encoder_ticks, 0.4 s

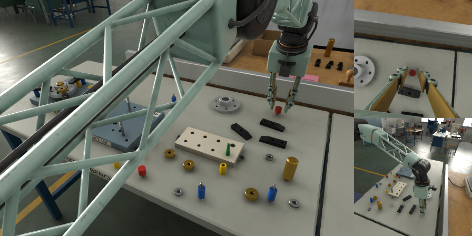R joints 6 70 42 1 57 -7, 1165 -122 55, 19 0 -98, 0 -100 0, 40. Torso joints 159. Base. Camera 287 -204 579, 69 43 -58, 50 -86 -5
2122,2840,2529,2063,2699,1965,40,159,0,0,2048

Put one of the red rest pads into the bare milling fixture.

2122,2842,2536,2064,2688,1965,40,159,0,0,2048
